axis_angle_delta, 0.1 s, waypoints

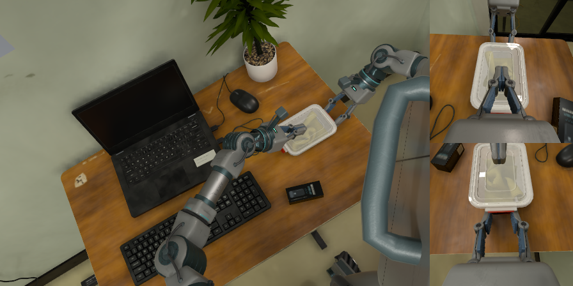R 532 -309 28, 3 76 -65, 100 -3 1, 37. L 535 -199 68, -2 -83 -56, -100 2 0, 0. Camera 109 80 1072, 47 -5 -88, -49 -84 -22

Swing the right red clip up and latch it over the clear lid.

right position: 0.0 -0.1 0.0; rotation: 0.17 0.81 0.57 0.2; gripper: 3.4
left position: 0.0 0.0 -0.9; rotation: 0.97 0.25 -0.01 1.0; gripper: 0.0
